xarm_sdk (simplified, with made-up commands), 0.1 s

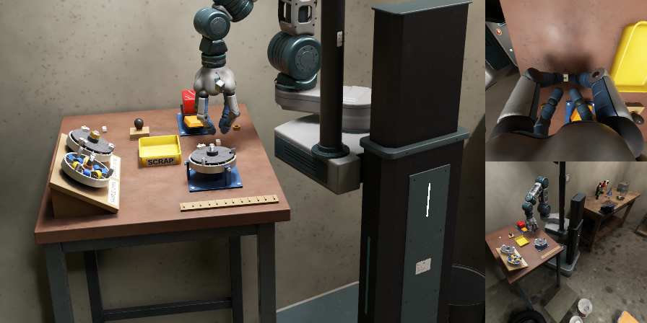R 205 323 55, 0 -1 -100, 90 43 0, 24, tips 0 -21 158, 21 0 157, 0 22 158, -21 0 158. Base. Camera -1363 1110 714, 81 -44 -40, -49 -87 -3
arm.set_servo_cartesian([205.4, 323.2, 55.4, -179.9, 0.3, 115.3])
arm.set_gripper_position(127)
arm.move_thumb(0.0, -21.3, 157.7)
arm.move_index(21.1, 0.0, 157.3)
arm.move_middle(0.0, 21.5, 157.6)
arm.move_ring(-21.3, 0.0, 157.8)
base.move(0.0, 0.0, 0.0)

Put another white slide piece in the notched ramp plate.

arm.set_servo_cartesian([206.1, 322.6, 39.3, -179.9, 0.2, 115.5])
arm.set_gripper_position(130)
arm.move_thumb(0.0, -21.6, 158.2)
arm.move_index(21.6, 0.0, 157.9)
arm.move_middle(0.0, 21.4, 158.0)
arm.move_ring(-21.7, 0.0, 157.7)
